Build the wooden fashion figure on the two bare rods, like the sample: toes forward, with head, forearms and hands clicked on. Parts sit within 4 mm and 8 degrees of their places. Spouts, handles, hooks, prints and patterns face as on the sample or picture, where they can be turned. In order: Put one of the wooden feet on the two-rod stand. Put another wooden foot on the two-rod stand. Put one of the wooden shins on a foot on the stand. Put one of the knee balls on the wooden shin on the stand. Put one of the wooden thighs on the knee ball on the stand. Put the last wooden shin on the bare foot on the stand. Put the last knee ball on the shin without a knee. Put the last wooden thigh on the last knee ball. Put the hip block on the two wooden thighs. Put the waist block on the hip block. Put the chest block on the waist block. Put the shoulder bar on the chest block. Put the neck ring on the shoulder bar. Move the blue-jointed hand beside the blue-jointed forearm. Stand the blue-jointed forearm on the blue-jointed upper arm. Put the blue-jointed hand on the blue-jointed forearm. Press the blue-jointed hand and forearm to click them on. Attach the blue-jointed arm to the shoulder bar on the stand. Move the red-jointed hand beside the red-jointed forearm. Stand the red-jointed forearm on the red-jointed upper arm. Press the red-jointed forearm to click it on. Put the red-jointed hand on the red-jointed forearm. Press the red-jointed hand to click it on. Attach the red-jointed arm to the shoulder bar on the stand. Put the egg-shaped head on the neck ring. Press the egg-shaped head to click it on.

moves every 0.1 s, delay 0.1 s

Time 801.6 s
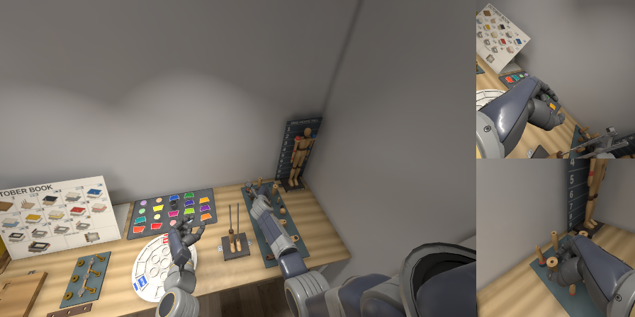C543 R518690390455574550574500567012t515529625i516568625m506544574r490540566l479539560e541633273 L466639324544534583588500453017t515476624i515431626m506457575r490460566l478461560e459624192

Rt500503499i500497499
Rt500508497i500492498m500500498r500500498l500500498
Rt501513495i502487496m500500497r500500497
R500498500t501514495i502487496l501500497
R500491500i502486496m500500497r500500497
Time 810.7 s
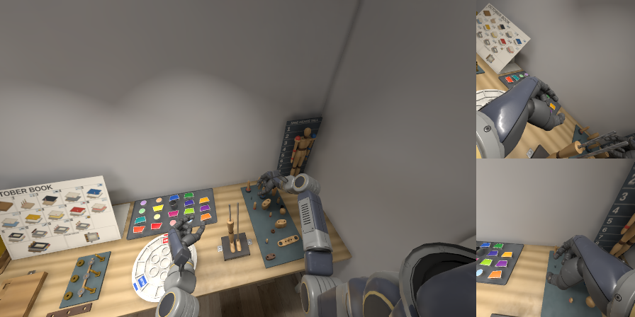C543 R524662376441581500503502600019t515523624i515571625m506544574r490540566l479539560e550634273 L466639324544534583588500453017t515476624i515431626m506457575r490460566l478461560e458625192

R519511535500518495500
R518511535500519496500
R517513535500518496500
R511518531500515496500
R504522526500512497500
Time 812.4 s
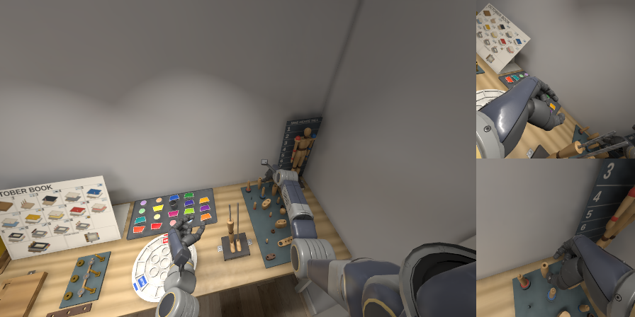C543 R534679405456586523546500589019t515523624i515571625m506544574r490540566l479539560e546625292 L466639324544534583588500453017t515476624i515431626m506457575r490460566l478461560e459624191

R495510503
R492516504
R490519505
R491515504
R494510501
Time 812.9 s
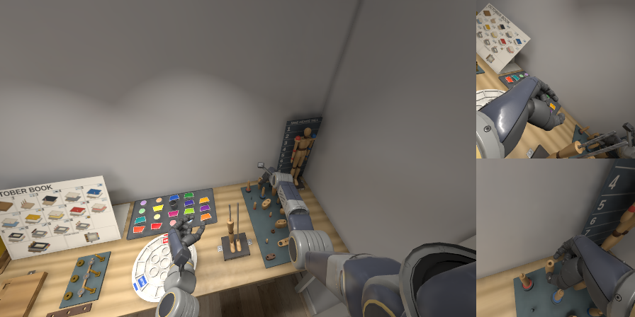C543 R531686408455587523546500589019t515523624i515571625m506544574r490540566l479539560e545623296 L466639324544534583588500453017t515476624i515431626m506457575r490460566l478461560e459624191

R497504499
hold
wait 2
Rt500503500i500497500
Rt500504500
Rt500504500i500496500
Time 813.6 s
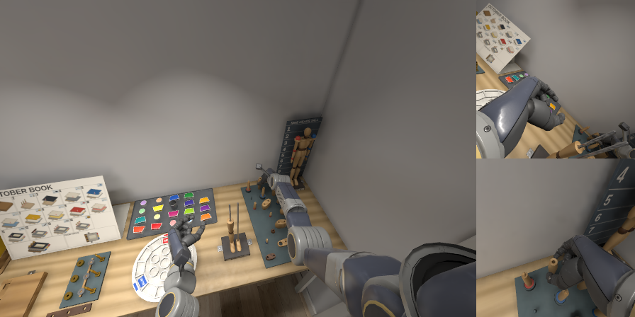C543 R530688408455586523546500589019t515523624i516571625m506544574r490540566l479539560e545621298 L466639324544534583588500453017t515476624i515431626m506457575r490460566l478461560e459624191

Rt500504500i500497500
R500499499t500503500i500497500
Rt500503500i500497500
Rt500503500i500496500
Rt500503500
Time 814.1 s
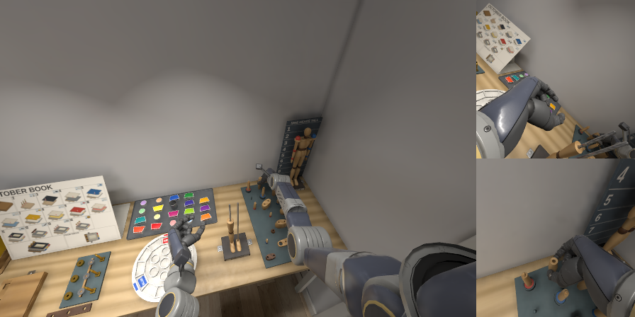C543 R530688408456586523546500589010t515529624i516566625m506544574r490540566l479539560e545621298 L466639324544534583588500453017t515476624i515431626m506457575r490460566l478461560e459624191

Rt500503500i500496500
Rt500502499i500498499
Rt500507498i501493498m500500498r500500498l500500498
Rt501512496i502488496m500500497r500500497
R500498499t501513496i502488496m500500497l501500497
R500491499t501513496i501488496m500500497r500500497
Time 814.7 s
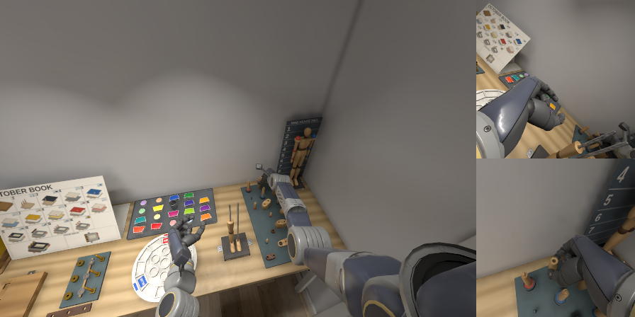C543 R530688408456586523546500589007t515531624i516563625m506544572r490540564l479539558e545621298 L466639324544534583588500453017t515476624i515431626m506457575r490460566l478461560e459624191

R500482499m500500497r500500497l501501498
R500470499m500500497l500500498
R499461497m500500497r500500497l500500498
R496457489500497500500
R492458481500494499500m500500497r500501497l500501498
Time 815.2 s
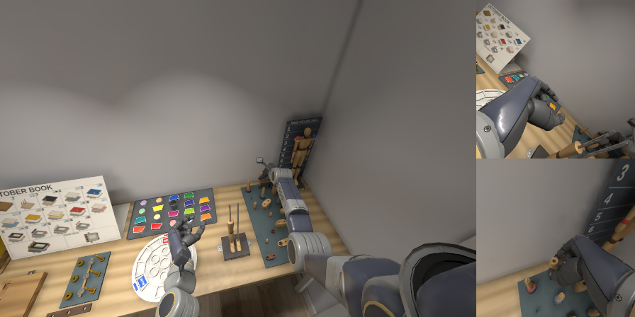C543 R530677408456586524547500588007t516532624i515563625m507544568r490540560l479540555e545624294 L466639324544534583588500453017t515476624i515431626m506457575r490460566l478461560e459624191

R489459474500491500500
R487460469499489500500m500500497r500501498l500501498
R487461466499489500500
R486461466500489500500
R486461467500488501500m500501499r500501499l500501499
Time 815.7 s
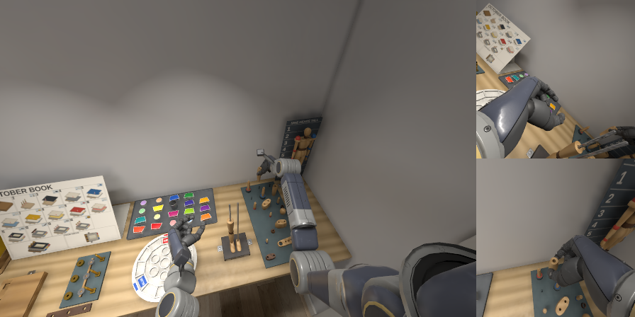C543 R524654394453587516533500595007t516532624i515563625m507544564r490541557l478541552e545629284 L466639324544534583588500453017t515476624i515431626m506457575r490460566l478461560e459624191

R486461467500488501500
R487462467500489500500
R486462467499489500500r499501499
R486461467499488500500e504498504
R486461467500488500500
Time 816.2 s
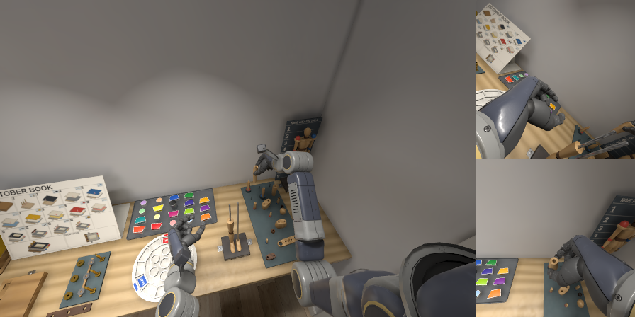C543 R517634376451587507513500599007t516532624i515563625m507545563r490542556l478542551e546631280 L466639324544534583588500453017t515476624i515431626m506457575r490460566l478461560e459624192

R487461467500489501500
R486461467499489501500
R486461467499488500500
R486462467500488500500
R485467466500490500500
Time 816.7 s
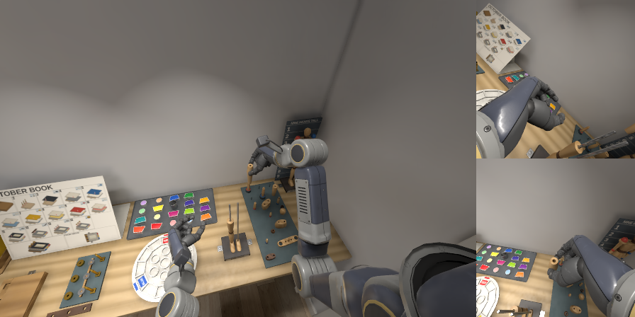C543 R510613358450587497492500600007t516532624i515563625m507545563r490542556l478542551e546629285 L466639324544534583588500453017t515476624i515431626m506457575r490460566l478461560e459624192

R485474464499492500500
R485485464499494500500
R486496465
R489502472500498501500
R492503481
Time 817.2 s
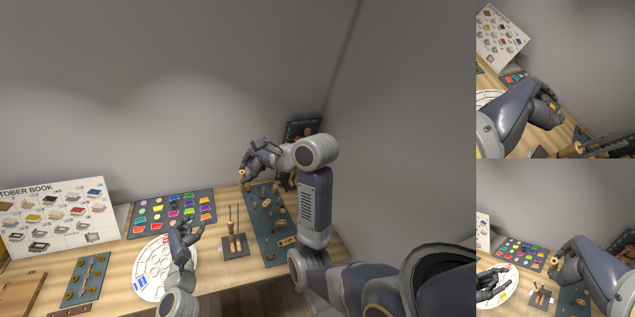C543 R503602339452587490480500598007t516532624i515563625m507545563r490542556l478542551e544628287 L466639324544534583588500453017t515476624i515431626m506457575r490460566l478461560e459624191

R496502490
hold
hold
hold
hold
